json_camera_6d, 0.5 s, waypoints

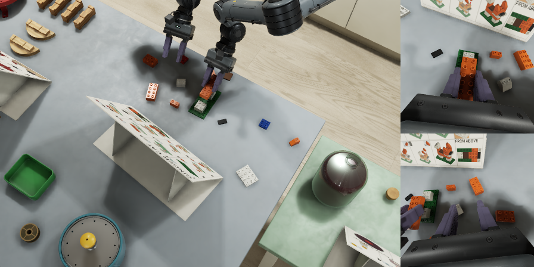R -98 -271 1679, -28 90 34, -92 -35 18, 42. L 34 -167 1674, -36 86 37, -86 -46 23, 31. Camera 1484, 0 -45 -89
{"right": {"position": [-0.098, -0.271, 1.679], "rotation": [-0.276, 0.264, -0.924, -0.921, -0.348, 0.176], "gripper": 0.042}, "left": {"position": [0.034, -0.167, 1.674], "rotation": [-0.369, 0.239, -0.898, -0.859, -0.458, 0.230], "gripper": 0.031}}

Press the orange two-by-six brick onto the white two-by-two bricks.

{"right": {"position": [-0.098, -0.271, 1.679], "rotation": [-0.276, 0.264, -0.924, -0.921, -0.348, 0.176], "gripper": 0.042}, "left": {"position": [0.017, -0.137, 1.667], "rotation": [-0.368, 0.237, -0.899, -0.855, -0.466, 0.227], "gripper": 0.020}}
